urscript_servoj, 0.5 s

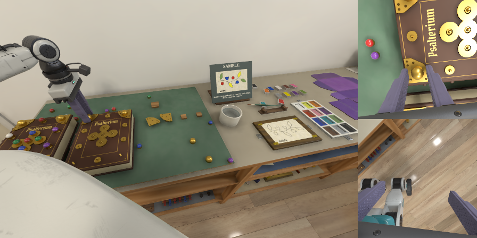R joints 152 67 -116 118 -55 108 -119, 311 -309 295, 0 0 -100, -17 -98 0, 128. L joints 111 99 -106 101 88 -95 -46, 325 553 87, 0 -1 -100, -76 -65 0, 36. Torso joints 331. Base. Head 27 46. Camera 142 37 481, 62 32 -72, 46 -89 0
servoj([2.6536, 1.1745, -2.0209, 2.0664, -0.9525, 1.8767, -2.0699]) # right
rq_move(0) # right
servoj([1.9421, 1.7257, -1.8580, 1.7704, 1.5382, -1.6578, -0.8109]) # left
rq_move(184) # left
set_torso([0.331])
set_base([0.000, 0.000, 0.0000])
set_head([0.4727, 0.8029])

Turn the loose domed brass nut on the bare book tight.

servoj([2.6533, 1.1760, -2.0213, 2.0679, -0.9535, 1.8762, -2.0699]) # right
servoj([2.0239, 1.7290, -1.9286, 1.7699, 1.5271, -1.6715, 0.3045]) # left
set_base([0.000, 0.000, -0.0004])
